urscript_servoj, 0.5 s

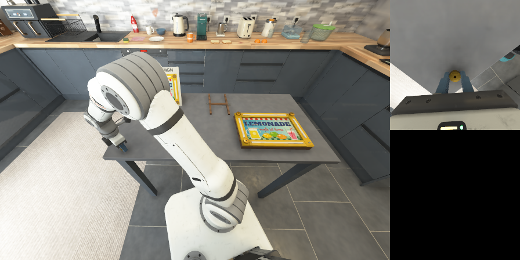R joints -43 31 100 0 49 100, 455 370 20, 0 0 -100, -84 -55 0, 26. Torso joints 448. Base. Head -18 50. Camera -3 127 595, 61 -20 -77, -31 -95 0
servoj([-0.7536, 0.5428, 1.7529, -0.0004, 0.8474, 1.7436])
rq_move(194)
set_torso([0.448])
set_base([0.000, 0.000, 0.0000])
set_head([-0.3107, 0.8740])

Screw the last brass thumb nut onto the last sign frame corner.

servoj([-0.7004, 0.3335, 1.8314, 0.0000, 0.9749, 1.6236])
rq_move(255)
set_base([0.000, 0.000, 0.0005])
